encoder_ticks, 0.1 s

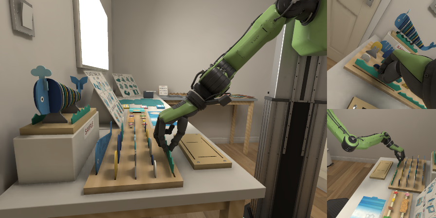R joints 2 41 84 -73 70, 444 -545 56, 0 -12 -99, 38 -92 11, 0, tips 15 41 124, 21 55 125, 4 54 124, -10 40 66. Torso joints 783. Base. Camera 904 -457 250, -96 -22 -18, -23 97 3
2072,2518,3007,1222,2849,0,15,41,124,21,55,125,4,54,124,-10,40,66,783,0,0,2048

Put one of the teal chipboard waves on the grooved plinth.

2073,2517,3001,1227,2849,0,16,52,120,21,50,123,5,50,122,-10,40,67,791,0,0,2048
